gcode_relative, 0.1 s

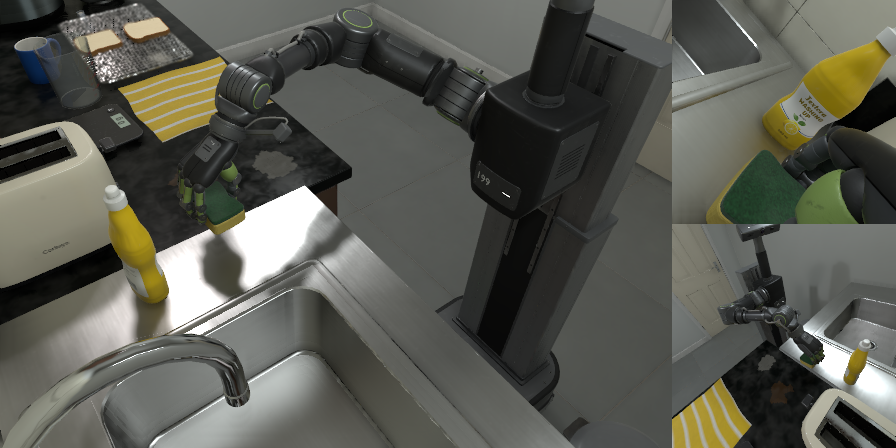R 578 -241 986, 0 0 -100, 99 15 0, 52, tips 17 14 113, 25 83 113, 6 81 114, -11 78 111, -28 78 98. Camera 804 446 1629, -41 -58 -71, -81 58 0

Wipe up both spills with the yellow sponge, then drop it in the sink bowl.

G91 G1 X1.8 Y24.0 Z-0.3 A-0.4 B0.2 C-0.7 S36.9
